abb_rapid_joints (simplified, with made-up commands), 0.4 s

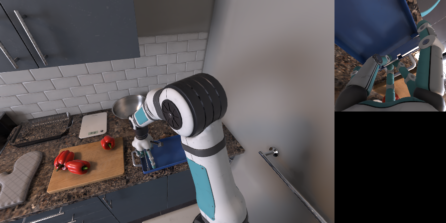R joints -20 22 117 1 42 -73, 491 157 971, -2 0 -100, -3 100 0, 2, tips 0 -7 146, 89 -29 145, 6 8 148, -6 8 147, -89 -29 145. Torso joints 723. Base. Head -16 41. Camera 23 165 1677, 72 -21 -66, -28 -96 0
MoveAbsJ [-19.7,21.9,117.2,0.6,41.9,-72.6], v10, fine, tool0;
g_MoveTo 2.0;
Set_thumb [0.0,-7.0,146.4];
Set_index [89.1,-29.1,145.1];
Set_middle [6.0,7.7,147.7];
Set_ring [-6.1,8.2,147.4];
Set_little [-89.4,-28.8,145.4];
Set_torso [723.4];
Set_base [0.0,0.0,0.0];
Set_head [-16.0,41.4];

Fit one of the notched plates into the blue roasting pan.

MoveAbsJ [-19.7,23.1,117.2,0.6,40.6,-72.6], v30, fine, tool0;
g_MoveTo 0.0;
Set_thumb [-1.0,4.2,139.5];
Set_index [88.8,-28.9,145.2];
Set_middle [-1.5,-4.0,139.7];
Set_ring [2.4,-0.7,140.6];
Set_little [-89.4,-28.7,145.4];
Set_base [-0.1,0.2,0.0];
